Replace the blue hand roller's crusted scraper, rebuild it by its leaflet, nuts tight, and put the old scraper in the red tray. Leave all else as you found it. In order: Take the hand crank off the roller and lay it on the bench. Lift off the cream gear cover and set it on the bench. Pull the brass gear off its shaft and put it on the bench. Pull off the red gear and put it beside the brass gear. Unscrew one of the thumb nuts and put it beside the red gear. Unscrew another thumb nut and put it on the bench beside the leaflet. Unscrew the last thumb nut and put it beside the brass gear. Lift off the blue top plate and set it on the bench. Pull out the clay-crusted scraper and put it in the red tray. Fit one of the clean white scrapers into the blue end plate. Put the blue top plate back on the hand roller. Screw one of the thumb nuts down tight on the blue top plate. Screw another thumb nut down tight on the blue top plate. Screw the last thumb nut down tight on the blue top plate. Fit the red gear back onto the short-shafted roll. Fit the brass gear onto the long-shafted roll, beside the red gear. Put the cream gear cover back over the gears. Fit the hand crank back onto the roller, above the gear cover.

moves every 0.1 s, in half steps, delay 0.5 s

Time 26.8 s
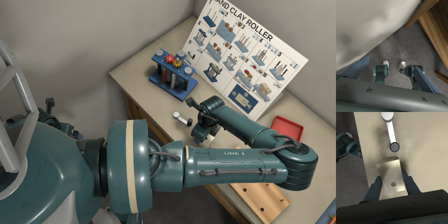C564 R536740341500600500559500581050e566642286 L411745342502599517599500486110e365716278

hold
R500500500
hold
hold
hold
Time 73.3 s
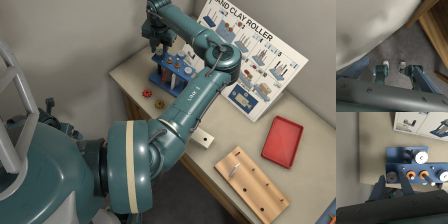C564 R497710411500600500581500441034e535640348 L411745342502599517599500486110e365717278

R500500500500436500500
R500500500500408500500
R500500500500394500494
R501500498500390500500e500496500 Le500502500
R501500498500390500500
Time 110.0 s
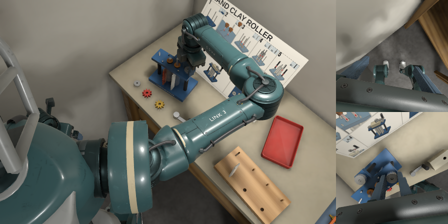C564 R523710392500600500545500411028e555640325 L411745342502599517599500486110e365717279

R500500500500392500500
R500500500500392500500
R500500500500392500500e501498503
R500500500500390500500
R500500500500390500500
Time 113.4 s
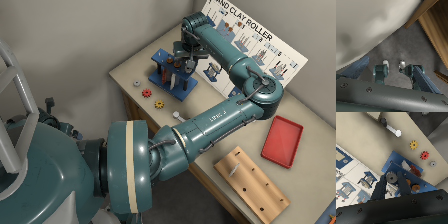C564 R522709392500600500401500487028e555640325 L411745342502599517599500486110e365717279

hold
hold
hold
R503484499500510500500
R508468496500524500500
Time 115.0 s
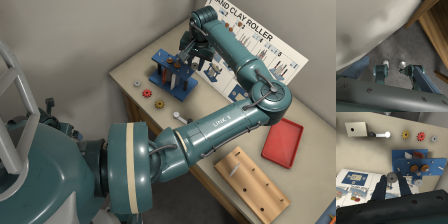C564 R529702389500600500418500557028e558639319 L411745342502599517599500486110e365718279

R523560489501602498500
R524562487501604498500
R525562490502604501500
R525562490502604501500
R523562489500602500500
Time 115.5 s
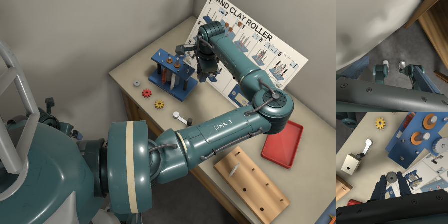C564 R535714386500600500497500600028e560641317 L411744342502599517599500486110e365717279

R520564490500590500500e495514509
R516564491500574500500e493512512
R508552495500544500500e493510514
R503536499500518500500
R500522500
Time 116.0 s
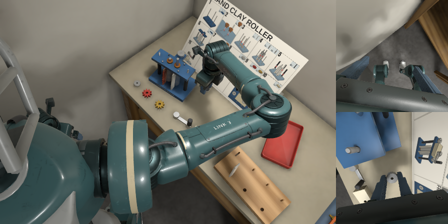C564 R542731383500600500579500561028e559646316 L411745341502599517599500486110e365717279

R500516500
R502508501
hold
hold
R500500500
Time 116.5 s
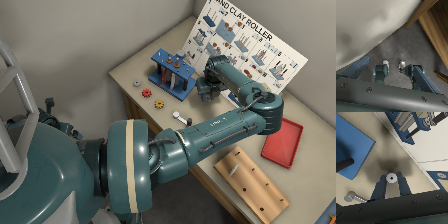C564 R545744382500600500598500521028e558648319 L411745342502599517599500486110e365717279

hold
hold
hold
R500502500500500500515
R500502500500500500512
hold
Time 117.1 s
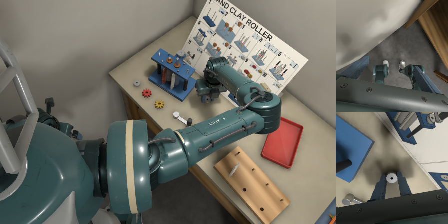C564 R545745382500600500598500521028e558649320 L411745342502599517599500486110e365717279

hold
R500490500
R499470502500502500500
R497444503500510500500
R492418510500522500500
R486402514500536500495
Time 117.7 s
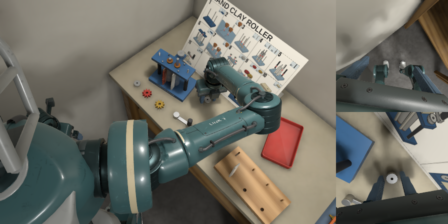C564 R545746382500600500598500521040e558649320 L411745342502599517599500486110e365717279

R483396517500546500500
R479398522500556500500
R472406530498572499500
R466420537498584499500e489480530
R464438540500592500500e484482539
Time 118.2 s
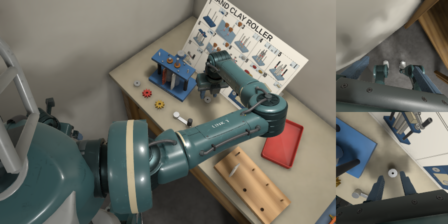C564 R544732383500600501599500510040e560644316 L411745342502599517599500486110e365717279

R462456541500596500500e479486541
R462470541500600500500e476488544
R462476541500598500500
R462478541500598500500
R462482541500598500500
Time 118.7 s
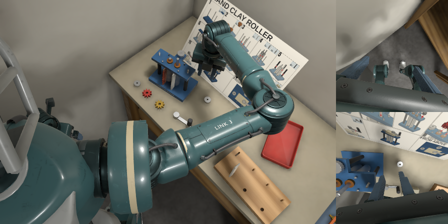C564 R537710389500600500591500458035e559640318 L411745342502599517599500486110e365717279

R461484543500598500500
R462488540500594500500
R466492535500582500500
R475500527500566500500
R482508521502548501500
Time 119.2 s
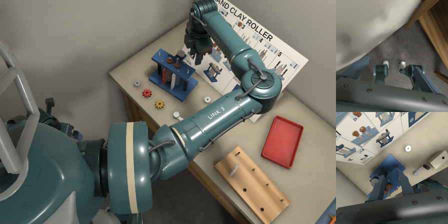C564 R527701400500600500526500403035e553637329 L411745342502599517599500486110e365717279

R488512515502532501500
R494508506500516500500
hold
hold
hold
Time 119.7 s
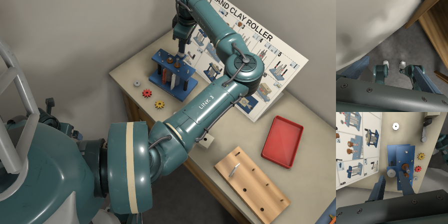C564 R517698410500600500447500415035e544637340 L411745342502599517599500486110e365717279

R502512501500508500500
R502526501500516500500
R502538501500514500500
R500538500
R500536500
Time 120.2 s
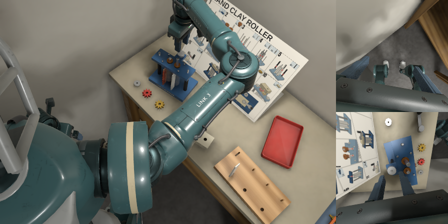C564 R516700411500600500438500421035e543637341 L411745342502599517599500486110e365717279

R500530500e499502504
R500518500e497496501
hold
hold
R500500500500500500489
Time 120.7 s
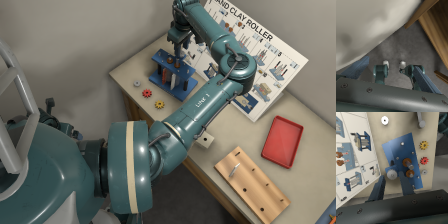C564 R516707411500600500432500427035e543640341 L411745342502599517599500486110e365717279

hold
hold
hold
hold
R502498501500500500495
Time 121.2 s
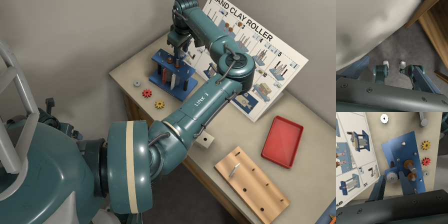C564 R516711411500600500432500427030e542640342 L411745342502599517599500486110e365717279

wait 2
R501498503500484500500
R501498503500464500500
R501498503500430500500
R502498501500402500500
R502498501502388501500
R502498501500386500500
R501498503500386500500
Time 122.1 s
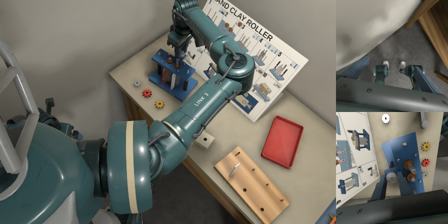C564 R516711411500600500438500422028e542640342 L411745341502599517599500486110e365717279

R501498503500386500500
R501498503500384500500
R502498501500384500500
R502498501502386501500e503494499
R502498501502386501500
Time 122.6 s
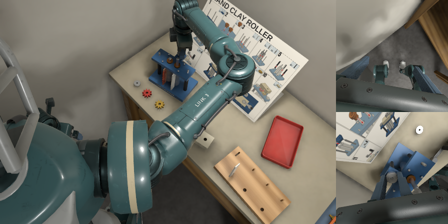C564 R516711411500600500531500405028e543641341 L411745342502599517599500486110e365717279

R501498503500384500500
R501498503500384500500
R502498501502386501500
R502498501502386501500
R502498501500384500500
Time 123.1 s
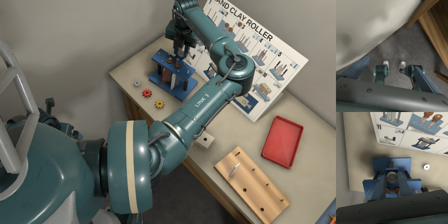C564 R516711411500600500597500478028e543641341 L411745341502599517599500486110e365717279

R502498501500384500500
R502498501500386500500e500494500
R502498501500386500500
R501498503500384500500
R501498503500384500500
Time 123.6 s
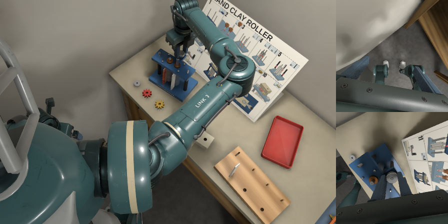C564 R516711411500600500569500572028e543642341 L411745342502599517599500486110e365717279

R502498501500386500500
R502498501500386500500
R502498501500384500500
R501498503500384500500e501492498
R501498503500386500500
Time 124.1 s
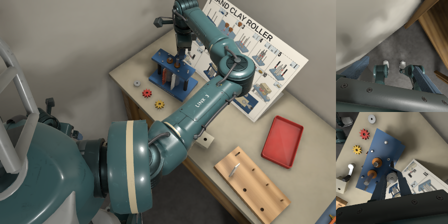C564 R516711411500600500473500596028e543642341 L411745341502599517599500486110e365717279

R501498503500392500500
R501498503502430501500
hold
hold
R501498503501500498500
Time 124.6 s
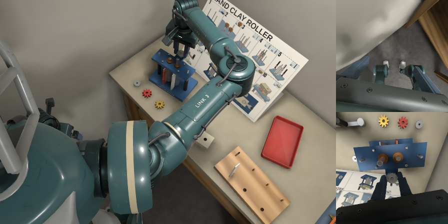C564 R516710411500600500407500537028e543642341 L411745341502599517599500486110e365717279

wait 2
R501498503500522500515
R501498503500548500506
R501500503503578499500
R500502500501598498500
R501500498500608500500
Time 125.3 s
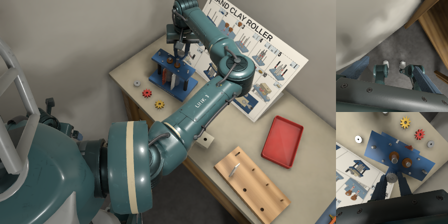C564 R516710411500600500400500496028e543642341 L411745342502599517599500486110e365718279

R498500499500610500500
R499500497500610500500e499494502
R500500500502610501500
R500500500502610501500
R500502500500610500500
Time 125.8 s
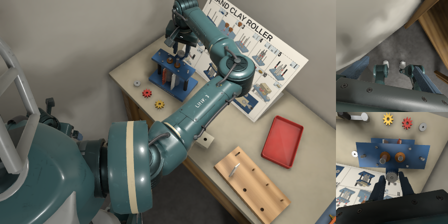C564 R517710411500600500415500553034e543642341 L411745342502599517599500486110e365718279

R500500500500610500500
R500500500500610500500
R500500500500610500500
R500500500500612500500e500494500
R500500500502610501500
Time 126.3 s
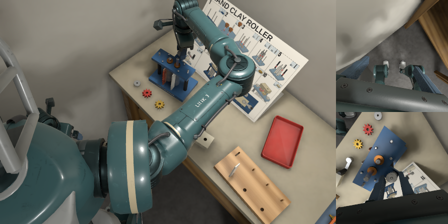C564 R516710411500600500499500600034e543642341 L411745341502599517599500486110e365717279

R500498500502610501500
R500498500500610500500
R500500500500610500500
R500500500500610500500
R500500500500610500500e500494500
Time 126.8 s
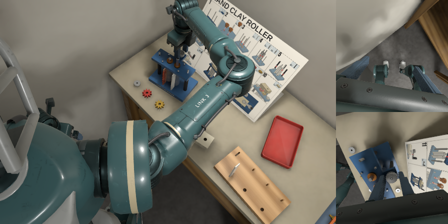C564 R517710411500600500577500563034e543642341 L411745341502599517599500486110e365717279

R500500500500612500500
R499500502500612500500
R500500500500610500500
R500500500500610500500
R500500500500610500500
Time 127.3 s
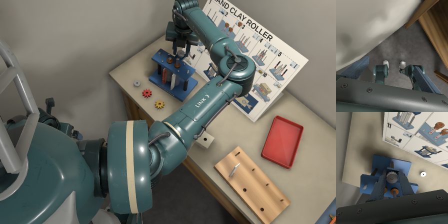C564 R516710411500600500592500461034e543641341 L411745342502599517599500486110e365717279

R500500500500610500500
R500500500500610500500e499492502
R500500500500604500500
R500500500500582500500
R500500500500550500490
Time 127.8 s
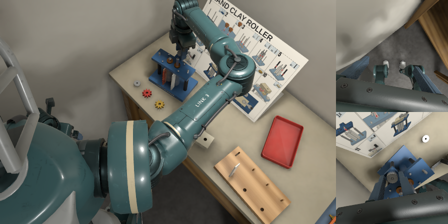C564 R516710411500600501526501403034e543641341 L411745342502599517599500486110e365717279

R500500500500510500500
R500500500500472500500
R502500501500432500500
R502500501500402500500
R502500501500388500494
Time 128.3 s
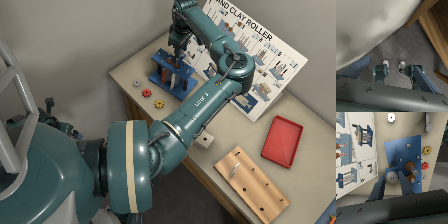C564 R516710411500600500439501420034e542641341 L411745342502599517599500486110e365717279

R502500501500384500500
R502500501500384500500
R502500501500386500500e499496504
R501500503500386500500
R501500503500386500500
